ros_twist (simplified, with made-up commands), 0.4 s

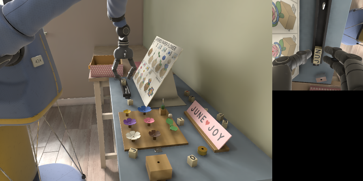R 512 225 865, -1 1 -100, -98 -21 0, 32, tips 0 -28 177, 15 27 178, -15 26 178. Camera 590 -907 1235, -1 93 -38, 100 1 0

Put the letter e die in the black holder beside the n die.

twist: {linear: {x: 0.047, y: -0.118, z: 0.123}, angular: {x: 0.01, y: -0.08, z: -0.41}}
gripper: {position: 0.032}
thumb: {thumb_x: 0.000, thumb_y: 0.000, thumb_z: 0.000}
index: {index_x: 0.000, index_y: 0.000, index_z: 0.000}
middle: {middle_x: 0.000, middle_y: 0.000, middle_z: 0.000}
